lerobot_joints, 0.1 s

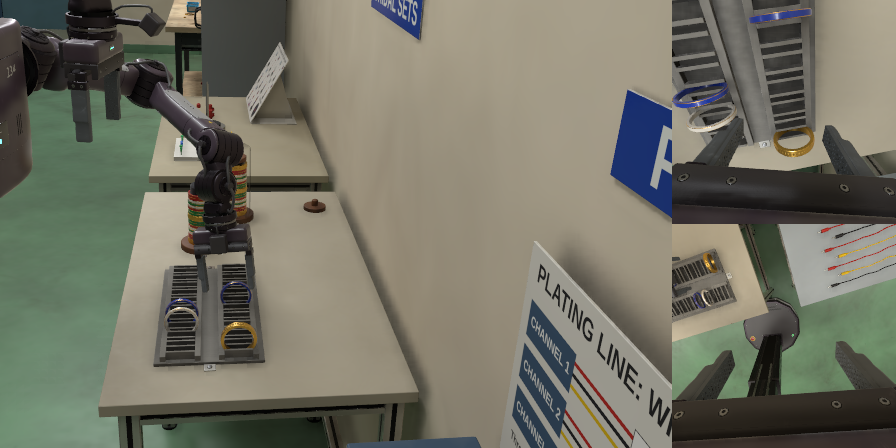R joints -15 147 60 118 -80 60 163, 348 -141 548, 0 0 -100, 0 -100 0, 110. L joints 62 55 -84 101 -62 -18 38, 467 208 117, 15 -16 -98, 99 0 15, 86. Torso joints 920. Base. Camera 736 -1193 858, -4 92 -39, 100 6 5
{"right_j1.pos": -15.2, "right_j2.pos": 146.7, "right_j3.pos": 60.2, "right_j4.pos": 117.7, "right_j5.pos": -80.4, "right_j6.pos": 60.0, "right_j7.pos": 162.6, "right_grip.pos": 100, "left_j1.pos": 61.7, "left_j2.pos": 55.3, "left_j3.pos": -84.2, "left_j4.pos": 101.3, "left_j5.pos": -61.7, "left_j6.pos": -17.6, "left_j7.pos": 37.9, "left_grip.pos": 78, "t1.pos": 920.5, "forward.pos": 0.0, "left.pos": 0.0, "turn_left.pos": 0.0}

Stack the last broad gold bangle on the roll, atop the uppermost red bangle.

{"right_j1.pos": -15.2, "right_j2.pos": 146.6, "right_j3.pos": 60.2, "right_j4.pos": 117.7, "right_j5.pos": -80.4, "right_j6.pos": 60.0, "right_j7.pos": 162.6, "right_grip.pos": 100, "left_j1.pos": 59.9, "left_j2.pos": 49.3, "left_j3.pos": -82.2, "left_j4.pos": 93.7, "left_j5.pos": -59.9, "left_j6.pos": -12.1, "left_j7.pos": 40.9, "left_grip.pos": 78, "t1.pos": 920.4, "forward.pos": 0.1, "left.pos": 0.0, "turn_left.pos": 0.0}
